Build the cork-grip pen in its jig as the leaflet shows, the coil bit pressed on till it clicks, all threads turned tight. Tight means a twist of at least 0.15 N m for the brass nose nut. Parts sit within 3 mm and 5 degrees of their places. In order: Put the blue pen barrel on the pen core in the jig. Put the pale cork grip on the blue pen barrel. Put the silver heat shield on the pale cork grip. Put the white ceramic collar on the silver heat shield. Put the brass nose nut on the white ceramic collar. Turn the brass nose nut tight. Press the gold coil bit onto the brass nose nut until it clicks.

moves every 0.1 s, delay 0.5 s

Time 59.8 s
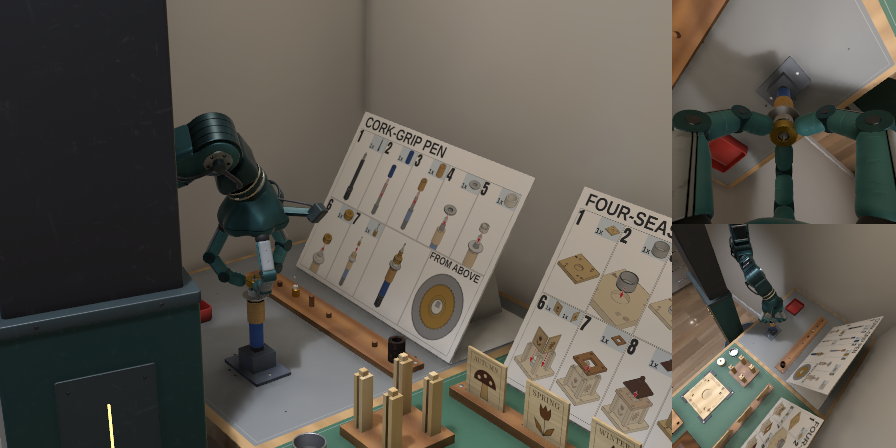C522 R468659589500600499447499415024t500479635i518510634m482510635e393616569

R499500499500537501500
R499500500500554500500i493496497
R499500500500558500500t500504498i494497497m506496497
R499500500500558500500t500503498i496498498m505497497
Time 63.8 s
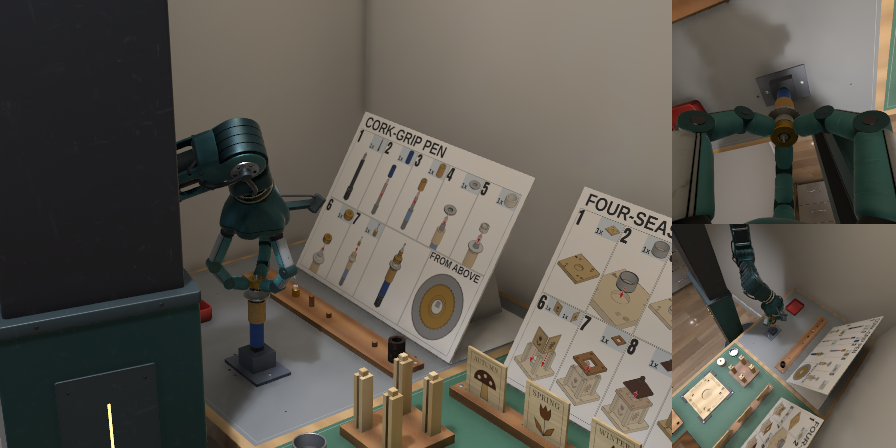C522 R469660589499600500472500404021t500481635i516509635m484509635e402617570

R500500500500485500500t500498500i501501500m499501500
R500500500500461500500
R500500500500447500500
R501500500500443500500
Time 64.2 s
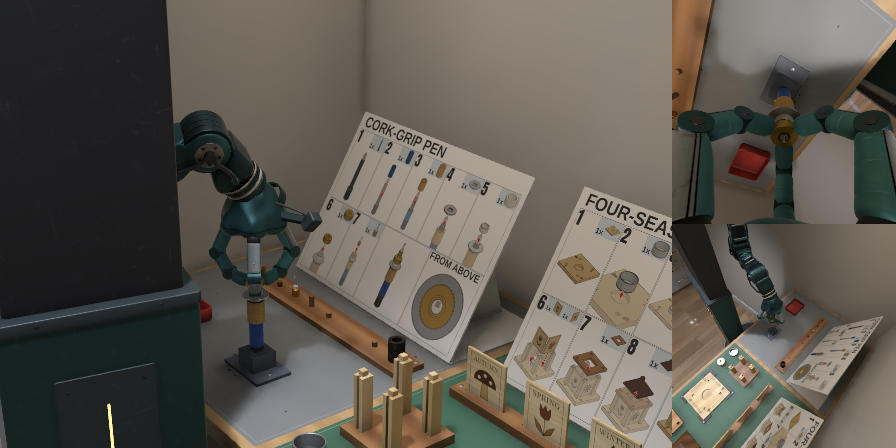C522 R468660589499600500413499450021t500481635i517510635m484509635e391615567

R501500500501442500500
R501500500501444500500t500501501i500500502m501499501
R500500500501459500500t500502500i498499500m502499499
R500499500500477501500t500505498i494497497m506496497
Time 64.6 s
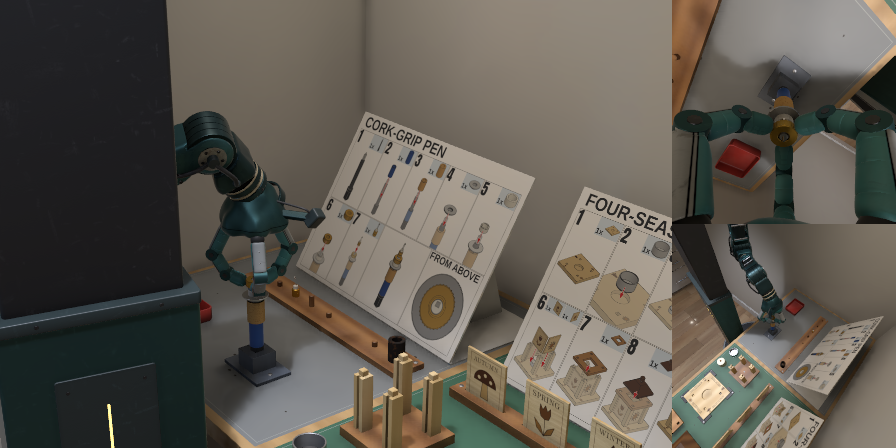C522 R468660589499600500432499427025t500479636i518510635m482510636e392615568

R500500500500491501500t500507496i491495494m509495494
R500500500500497501500i493496495m507496495
Rt500505498i494497497m506496497
Rt500504498i496497498m505497498
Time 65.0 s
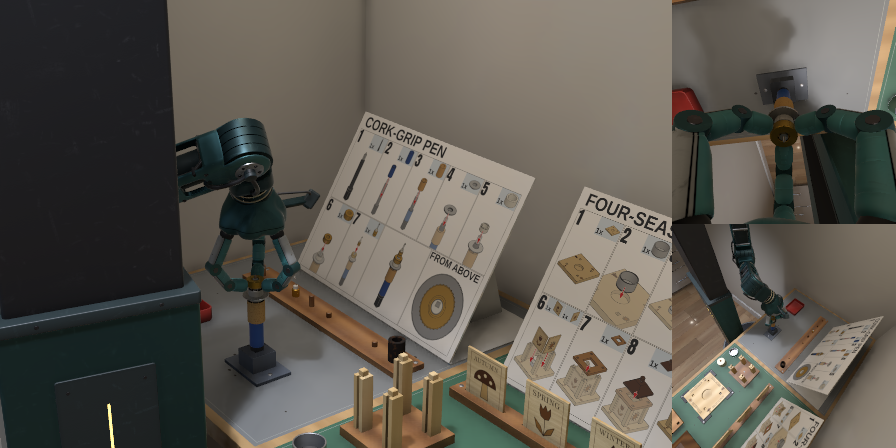C522 R469660589501600500505500400025t500479636i518510636m482510636e403617570

R500500500500503500500t500503499i497498499m504498499
R500500500499521500500t500502499m503498499
R499500500499543500500i498499499m502499499
R499500500500555500500t500501499i499499499m501499499
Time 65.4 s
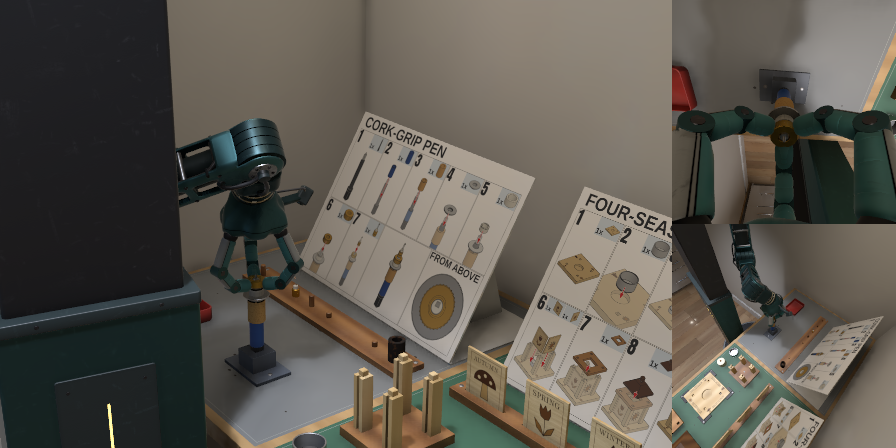C522 R469660589500600500518500402021t500481635i516509635m484509635e407617570

R499500500500557500500t500501500
R499500500500557499500i499500500m501500499
R500500500500555499500t500501500
R501500500500541499500m501500500
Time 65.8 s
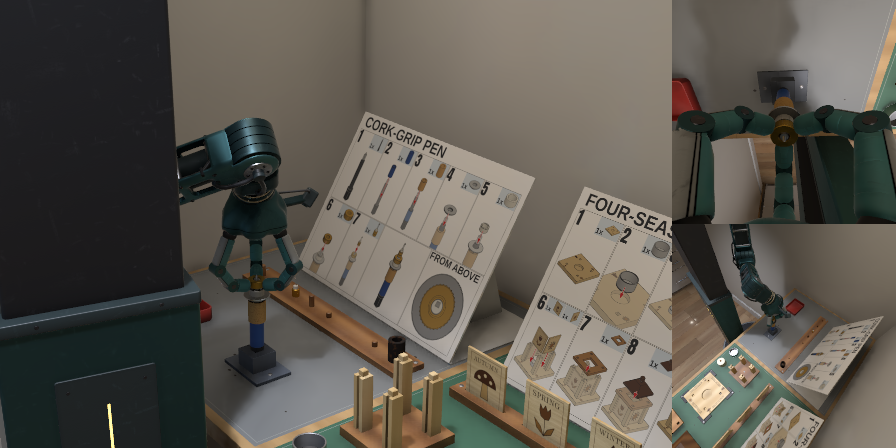C522 R469660589500600500498500400022t500481636i517510636m484509636e406617570

R501500500500522499500t500500499i500500499m501500500
R500500500500493499500t500499500i501501500m499500500
R499500500499466500500t500497500i502501500m498501500
R500500500499450500500t500498500
